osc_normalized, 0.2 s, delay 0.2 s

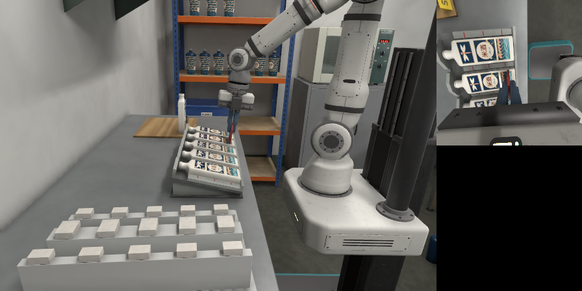R 352 -114 99, 10 0 -99, -99 -1 -10, 4. Base. Camera 405 809 383, -1 -94 -35, -100 0 2

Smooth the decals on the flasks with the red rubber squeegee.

[0.000, 0.000, 0.000, 0.000, 0.000, 0.000, 1.00, 0.000, 0.000, 0.000]
